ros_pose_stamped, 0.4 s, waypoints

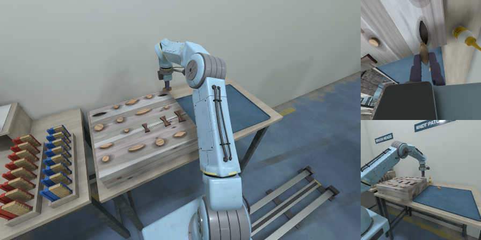R 689 -119 154, 0 0 -100, 99 -16 0, 15. Base. Camera 13 148 629, 63 -32 -71, -45 -89 0
pose: {position: {x: 0.6886, y: -0.1191, z: 0.1536}, orientation: {x: 0.760, y: 0.650, z: 0.003, w: 0.000}}
gripper: {position: 0.0152}
base: {forward: 0.0000, left: 0.0000, turn_left: 0.000}

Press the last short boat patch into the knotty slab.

pose: {position: {x: 0.6967, y: -0.0954, z: 0.1516}, orientation: {x: 0.759, y: 0.651, z: 0.002, w: 0.001}}
gripper: {position: 0.0000}
base: {forward: 0.0000, left: -0.0002, turn_left: 0.000}
